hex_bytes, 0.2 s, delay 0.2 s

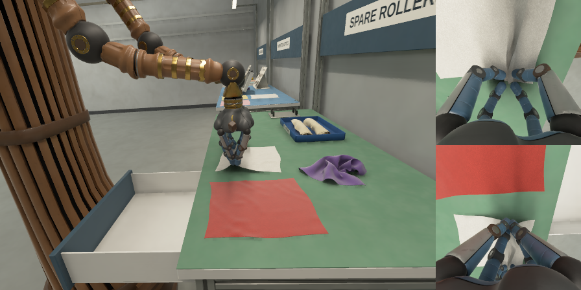R 40 317 708, 0 100 -4, -63 3 77, 6, tips 0 -6 182, 6 7 182, 2 20 174, -8 5 183. L 64 350 947, 0 100 5, -78 3 -63, 24, tips 0 24 176, 21 0 175, 0 -20 175, -20 0 174. Base. Camera 1186, -2 34 94, 100 7 0

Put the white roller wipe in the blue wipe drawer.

800800800800800800FFF80080080080080080080080080080080080080B80D804800800800E828007F38017F0800800800818800814800800800800800
